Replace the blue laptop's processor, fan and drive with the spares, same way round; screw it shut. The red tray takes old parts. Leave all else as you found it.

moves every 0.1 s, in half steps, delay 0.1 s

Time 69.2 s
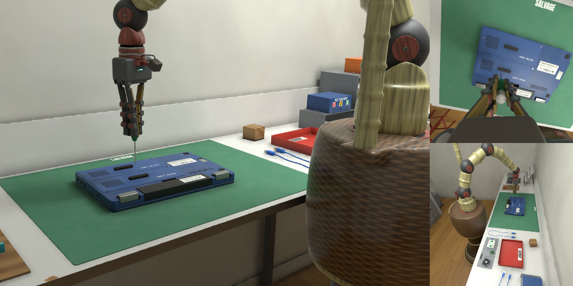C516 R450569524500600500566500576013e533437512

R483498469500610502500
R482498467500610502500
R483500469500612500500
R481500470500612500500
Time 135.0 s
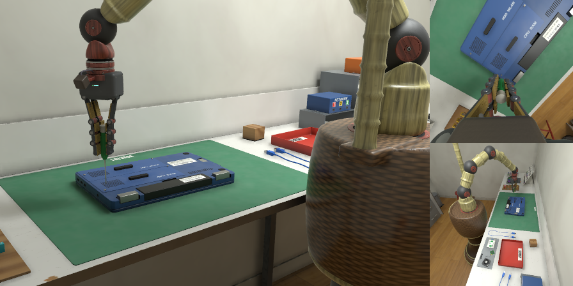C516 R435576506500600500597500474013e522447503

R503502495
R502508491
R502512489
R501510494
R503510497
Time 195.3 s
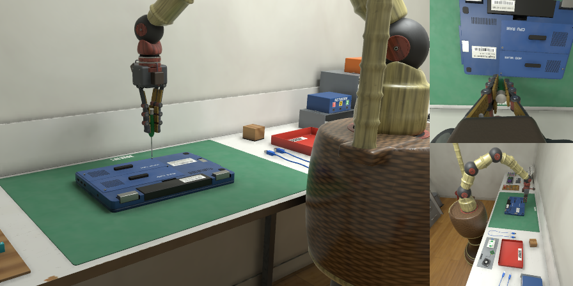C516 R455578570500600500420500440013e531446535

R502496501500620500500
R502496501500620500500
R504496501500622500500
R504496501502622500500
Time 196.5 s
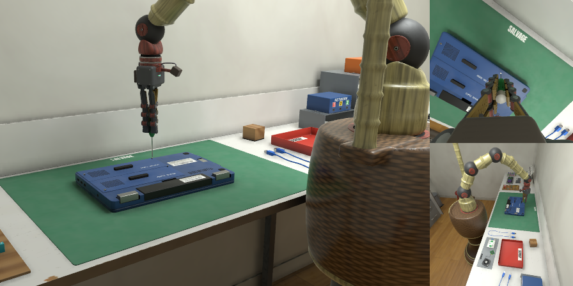C516 R455578570500600500538500592013e532445535

R503496497500622500500
R503496497500622500500
R504496499500620500500
R501496498500620500500
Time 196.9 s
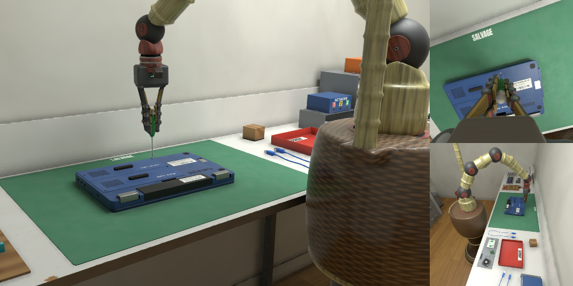C516 R455578570500600500595500530013e532445535

R501496498500622500500
R501498498502614500500
R504502499502572501500
R504506499500528502500
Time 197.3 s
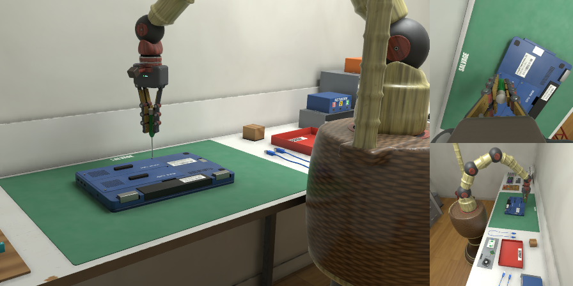C516 R455579570500600500586499448013e531445535

R506504499
hold
hold
R504506499500450498500
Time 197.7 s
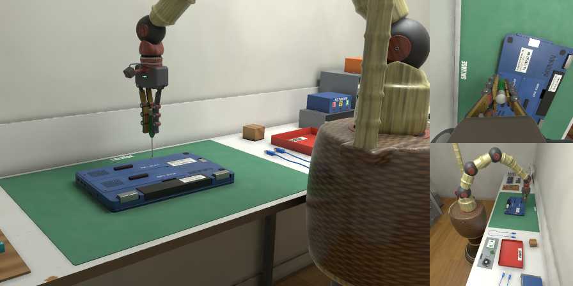C516 R455579570499600500578501438013e532445535

R504506499500402498500
R506506499500380500500
R506506499498378500500
R506506501498376500500
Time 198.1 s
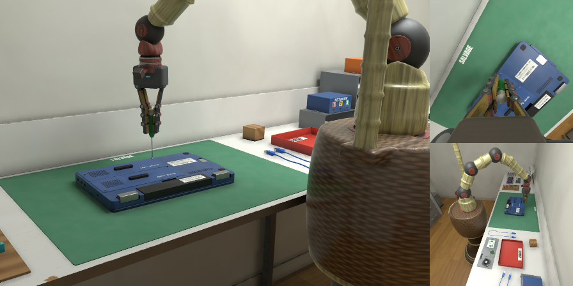C516 R455579570500600500599500487013e531446535

R506506501498376499500
R506506499500376500500
R506506499500376500500
R504506499500378498500
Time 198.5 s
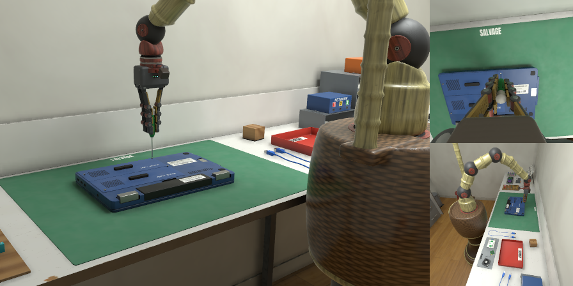C516 R455579570499600500574500567013e532445535

R504506499498378499500
R504506499500376498500
R506506499500376500500
R505506497500376500500
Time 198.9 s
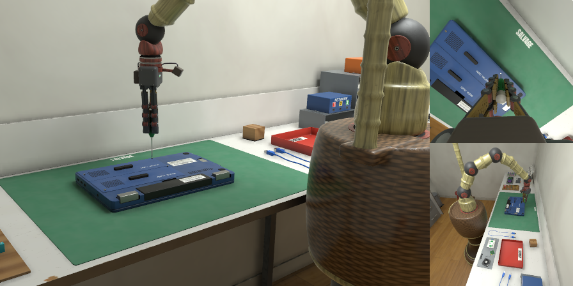C516 R455579570500600500497500600013e531446535

R506506499500376498500
R506506499500376498500
R506506499500378498500
R505506497500378500500
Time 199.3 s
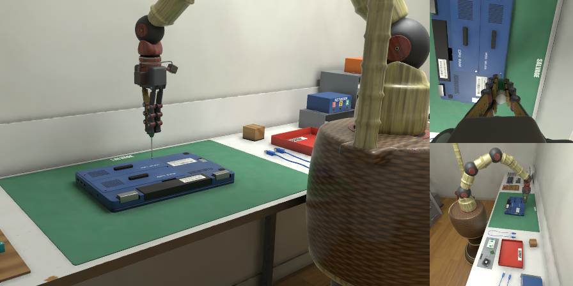C516 R454579570499600500422500562013e531446535

R505506497502376500500
R505506497502376500500
R505506497500376500500
R506506499500376500500
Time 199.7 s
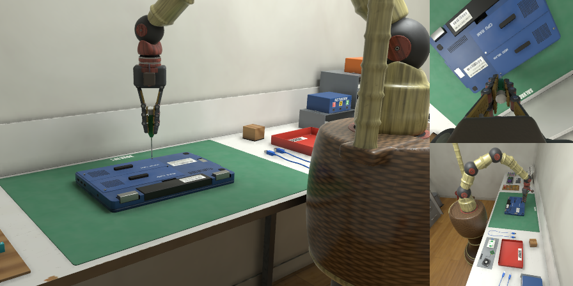C516 R454579570500600500402500481013e531446535

R506504499500384500500
R506498499500424500500
R504492499502476500500
R504492501502540500500
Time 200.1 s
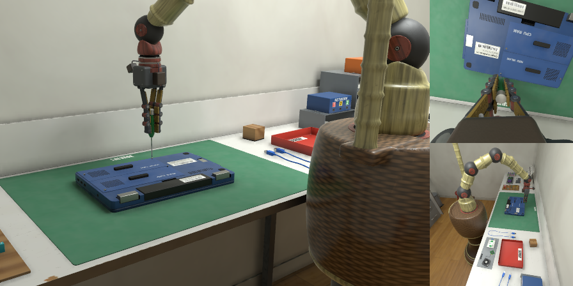C516 R454579570500600499441500420013e531446535

R502492501500590500500
R504494501500616500500
R502496501500620500500
R502496501502620500500
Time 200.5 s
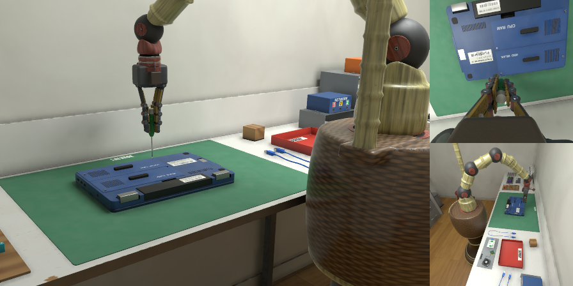C516 R455578570500600500409500459013e531446535

R502496501502622500500
R504496501502622500500
R504496501500620500500
R504496501500620500500
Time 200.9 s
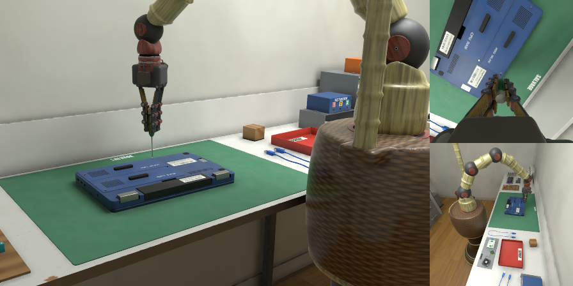C516 R455578570500600500410500543013e531446535

R504496499500620500500
R506496499502622500500
R506496499502622500500
R506496499500620500500
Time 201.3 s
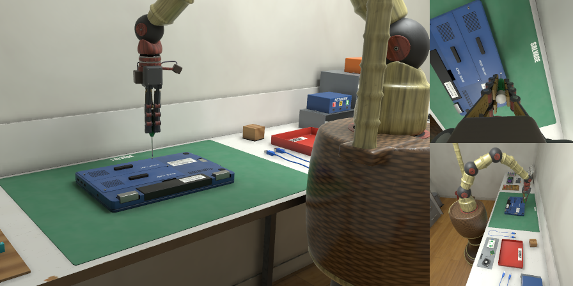C516 R455578570500600500475500597013e531446535

R504498499500620500500
R504498499500620500500
R503496497502620500500
R503496497502622500500
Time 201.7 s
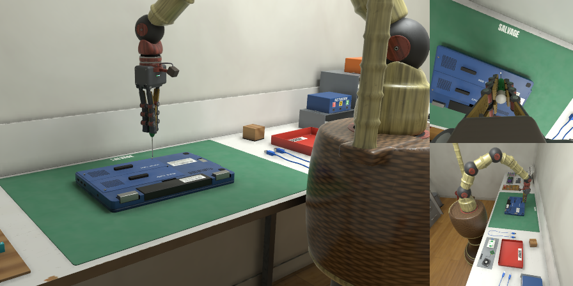C516 R455578570500600500557500582013e531446535

R503496497500622502500
R503496497500620502500
R504496499500620500500
R501496498500620500500
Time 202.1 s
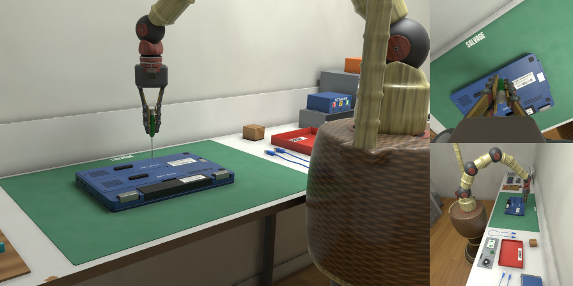C516 R455578570500600500600500509013e532445535

R501498498500614500500
R503502497500574500500
R506506499
hold
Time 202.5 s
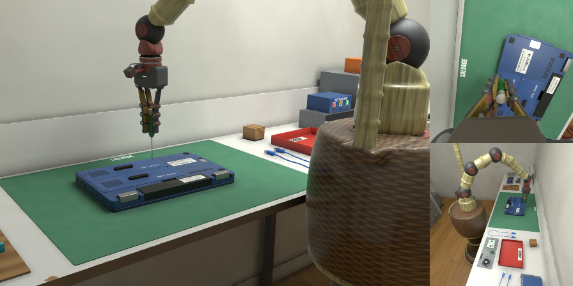C516 R455579569500600500580500440013e532445535

hold
R504506501500452500500
R504506501500404500500
R506506501500380500500
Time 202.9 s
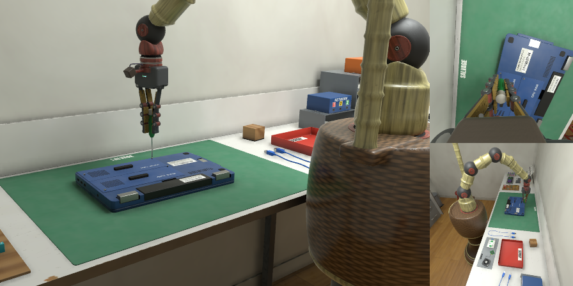C516 R455579570500600499585500447013e531446535

R504506501500376500500
R504506501500376500500
R504506501500376500500
R504506499500376502500
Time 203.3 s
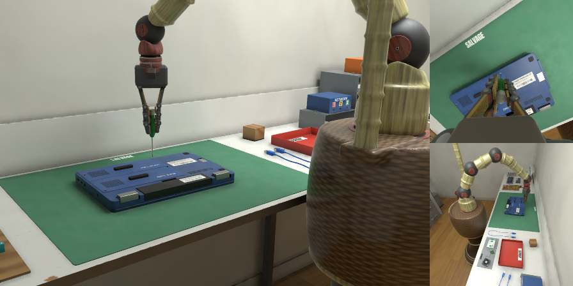C516 R455579570500600500596500530013e531446535

R504506499500376502500
R504506499498376500500
R504506499498376500500
R504506499498376500500
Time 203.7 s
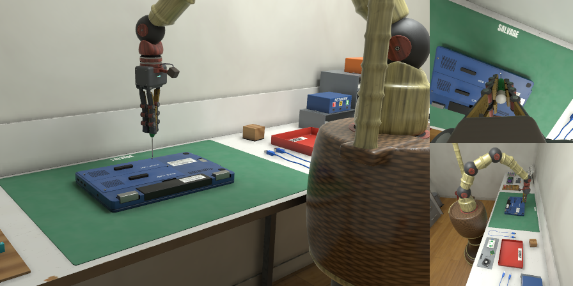C516 R455579570500600500539500592013e531446535

R503506497500378500500
R503506497500378500500
R503506497500376500500
R505506497498376500500
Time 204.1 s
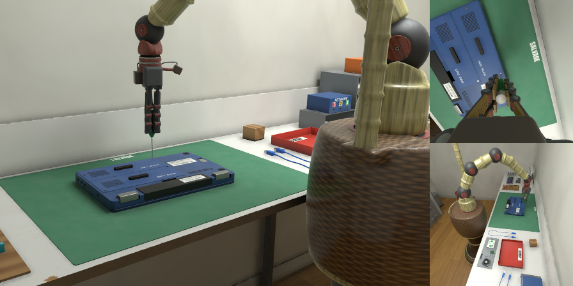C516 R455579570500600501455499590013e531446535

R505506497498376500500
R505506497500376498500
R505506497500376498500
R505506497500376500500
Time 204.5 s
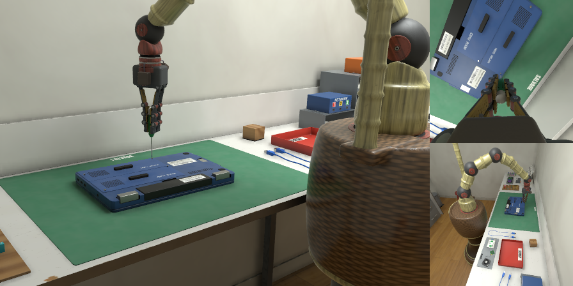C516 R454579570499600500403499523013e531446535

R507506496500376500500
R507506496500376500500
R507504496500386500500
R506498499500426498500
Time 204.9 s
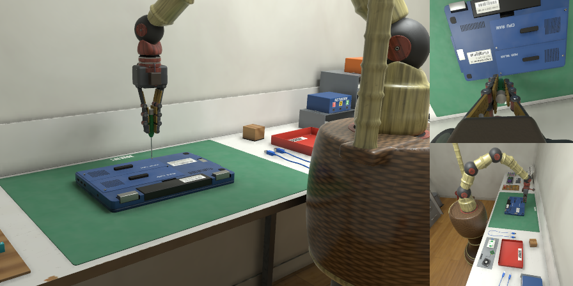C516 R454579570499600500419500441013e531446535

R504492499500476498500
R504492499500536500500
R502492500500582502500
R504494501500606500500
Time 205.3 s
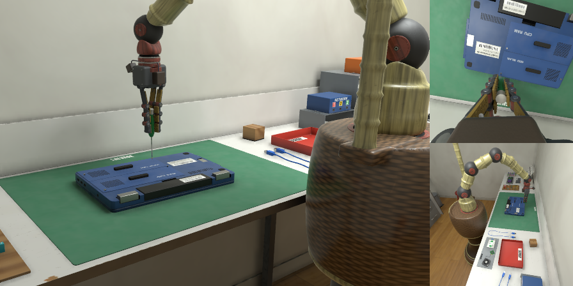C516 R454578570500600500433500425013e531446535

R502496501500612500500
R502496501502612500500
R502496501502610500500
R504496501500610500500
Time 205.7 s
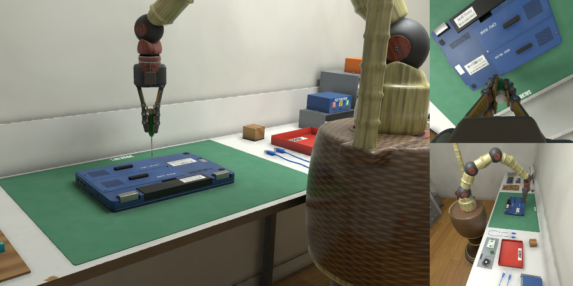C516 R454578570500600500400500494013e531446535

R504496501500612500500
R506496501500612500500
R504496501500612500500
R504498501500612500500
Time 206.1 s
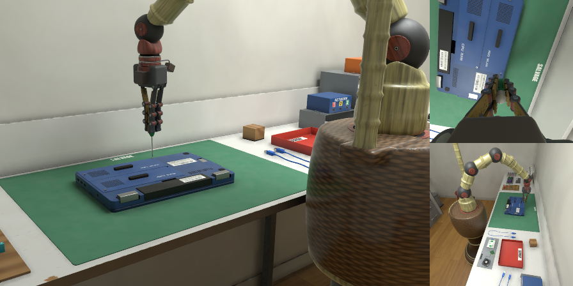C516 R455578570500600500420500560013e531446535

R504498499500612500500
R506496499502610500500
R506496499502610500500
R504496499500612500500
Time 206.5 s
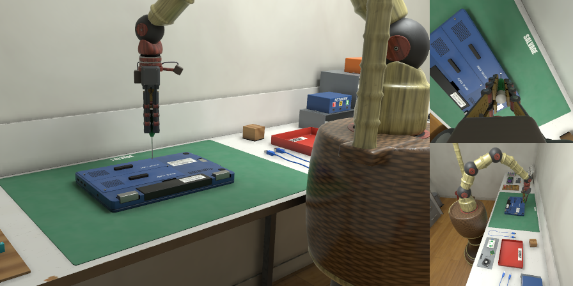C516 R455578570500600500497500600013e532445535

R504498499500604500500
R504502499500566500500
R505506497500526500500
R505506497
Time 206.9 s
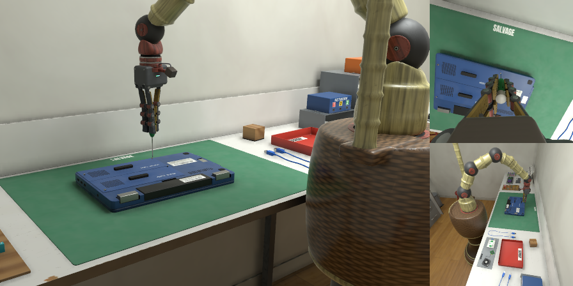C516 R455579570500600500560500580013e531446535

hold
hold
R504506499498456500500
R504506499498410500500
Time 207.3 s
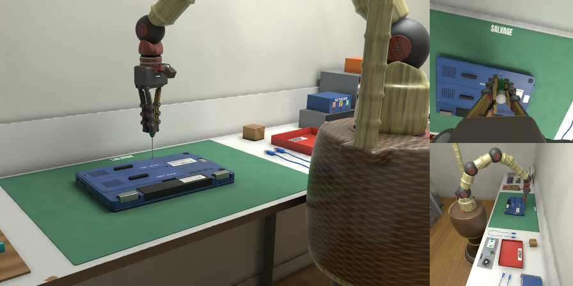C516 R455579570500600500562500578013e531446535

R504506499498388500500
R503506497500386500500
R503506497500386500500
R503506497500386500500
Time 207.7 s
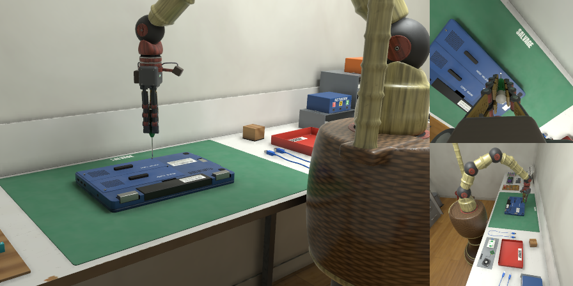C516 R455579570500600500497500600013e531446535

R504506499498386500500
R504506499498386500500
R503506497500386500500
R503504497500386500500
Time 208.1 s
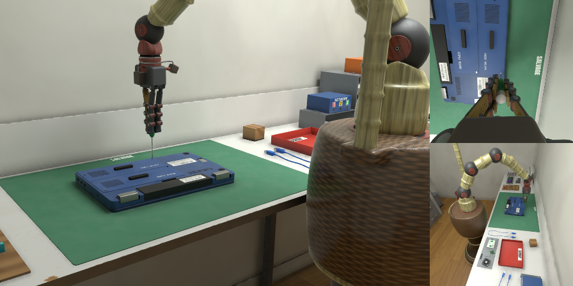C516 R455579570500600499426501568013e531446535

R503504497500386500500
R503504497499386502500
R505504497500386502500
R505504497500388502500
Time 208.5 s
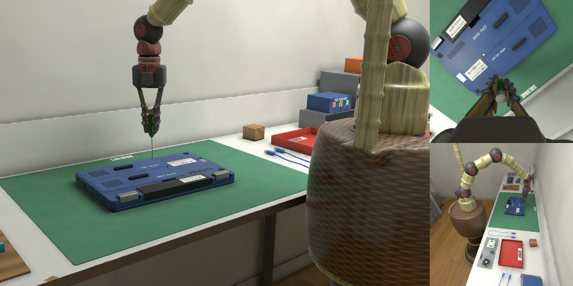C516 R454579570501600500400500494013e531446535

R503504497500386500500
R503504497500394500500
R504504499500430500500
hold
